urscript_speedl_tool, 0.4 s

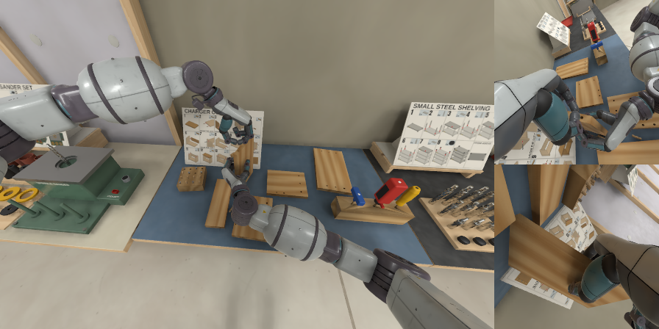R -18 515 522, 43 -1 90, -90 1 43, 11, tips 23 40 153, 31 71 154, 8 72 153. L -37 387 486, -5 100 -7, -98 -6 -20, 0, tips 24 -49 134, 28 -66 136, 9 -55 93. Base. Head 5 46. Camera 1436, 0 72 70, 100 0 0

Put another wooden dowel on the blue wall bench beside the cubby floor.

speedl(in_tool([0.000, 0.000, 0.000, 0.00, 0.00, 0.00]), a=5) # right
rq_move(255) # right
set_thumb([0.003, 0.000, 0.000]) # right
set_index([0.000, 0.000, 0.000]) # right
set_middle([0.000, 0.000, 0.000]) # right
speedl(in_tool([0.000, 0.001, 0.040, 0.02, 0.00, 0.00]), a=5) # left
rq_move(255) # left
set_thumb([0.003, -0.020, -0.009]) # left
set_index([0.003, 0.015, -0.009]) # left
set_middle([0.000, 0.000, -0.014]) # left
set_base([0.000, 0.000, 0.000])
set_head([0.00, 0.00])
